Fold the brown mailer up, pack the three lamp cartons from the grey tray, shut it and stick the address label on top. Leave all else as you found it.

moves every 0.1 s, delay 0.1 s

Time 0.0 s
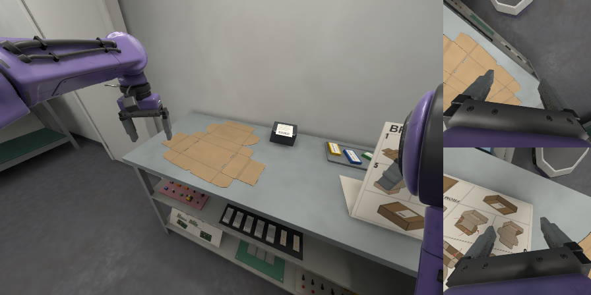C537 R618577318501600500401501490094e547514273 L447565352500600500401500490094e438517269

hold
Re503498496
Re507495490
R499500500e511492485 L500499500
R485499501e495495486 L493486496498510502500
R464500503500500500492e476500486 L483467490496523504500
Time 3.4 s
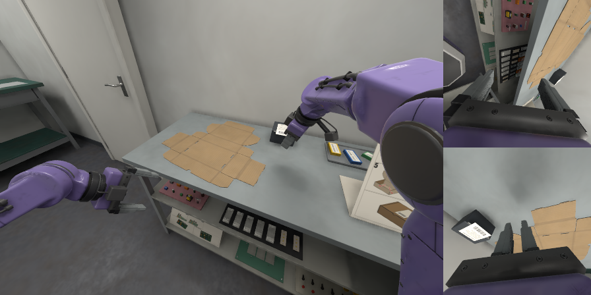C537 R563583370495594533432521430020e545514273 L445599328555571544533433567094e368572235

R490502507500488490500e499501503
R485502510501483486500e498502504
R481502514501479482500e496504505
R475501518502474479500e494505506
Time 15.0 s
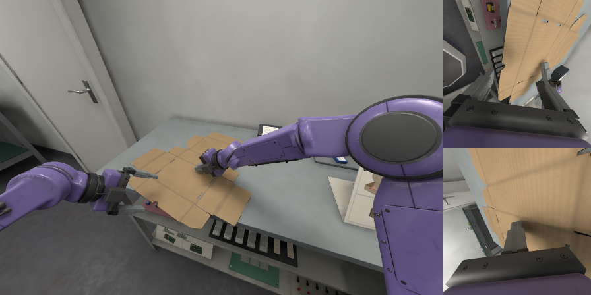C537 R476611365434564538556577468000e557526293 L444599327556571543533433566094e367576235

R501509501 L498500500500503500500
hold
R500505498 L497500500500502500500
R500504495 L498501501500502500500
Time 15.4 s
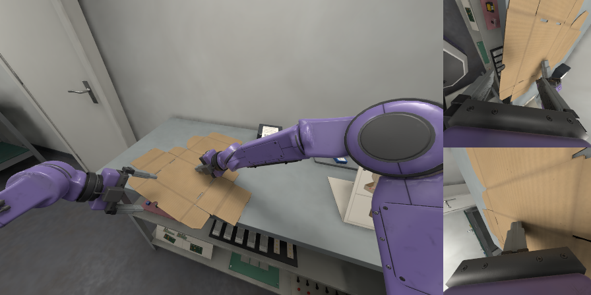C537 R475613366434564540555577467000e559528296 L443599327557571542535433565094e367577235

R500504490 L497501501499503500500
R500504484
R499504481 L498500500500503500500
R499504482 L498499500
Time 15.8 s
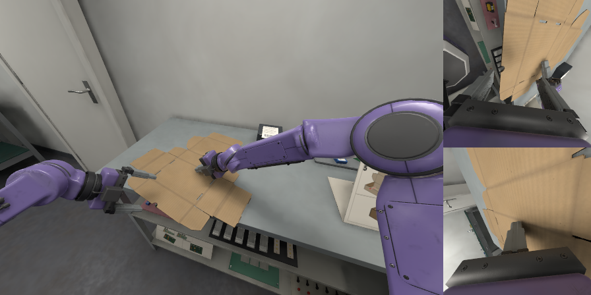C537 R476613364434563541555577468000e562528296 L442600327558571540537433565094e367576235

R499504486 L498499501500502500500
L498500501
hold
R500504496
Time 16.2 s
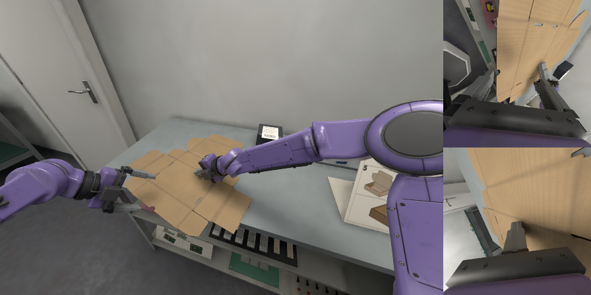C537 R475613360434563541554577468000e567529297 L442599327559571539538433564094e367576235

hold
hold
hold
R499505498 L499513501
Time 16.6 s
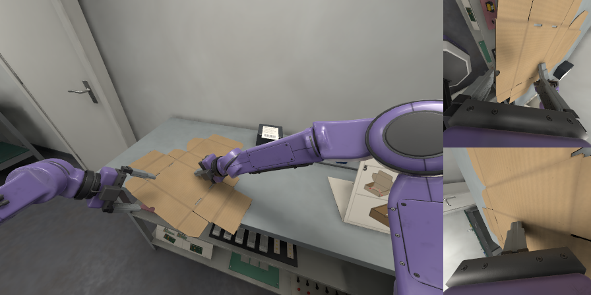C537 R476613360434563541555577467000e567529297 L442599327559571538539433564094e367576235

L498525503500501500500
L499535506500502500500
L501536511
L508528519
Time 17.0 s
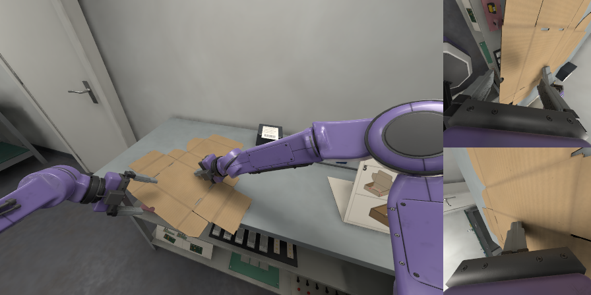C537 R475613360434563541555577468000e567529297 L441607328560571538539433563094e367577235

L513517525
L512502522499500501500
L508491514498500501500
L504484508496500502500
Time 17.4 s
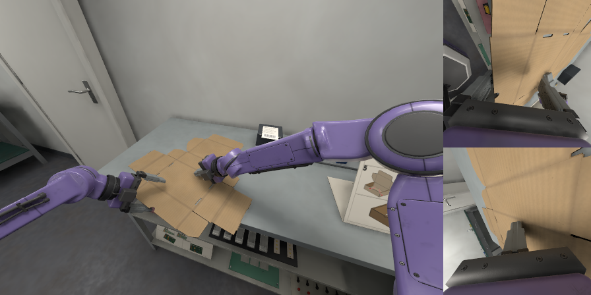C537 R475613360434563541555577467000e567529297 L445612335560572537540434564094e368576243

R499505498 L504480506496500503500
L505480507495500503500
L507481509495500503500
L508482511495500503500
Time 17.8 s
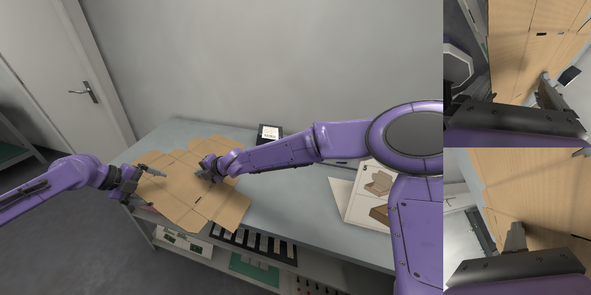C537 R476613360435563541554577467000e568529297 L445606337557575533542439567094e369574248

L509483513495500503500
L511485515494500504500
L512488516493500504500
L513491517491499505500
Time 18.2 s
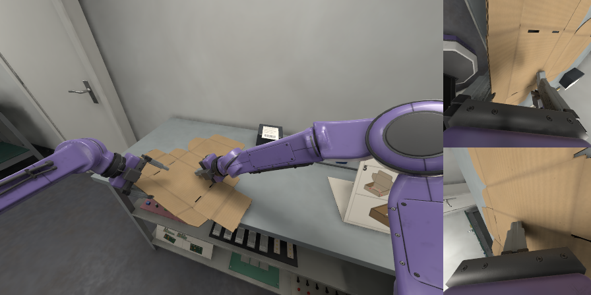C537 R476613360435563541554577467000e568529297 L447601340553580527545446571094e371570255

L513493517490499506486e518487534
L512496516487499508500
L512500515485500509468
L511503515485500509500
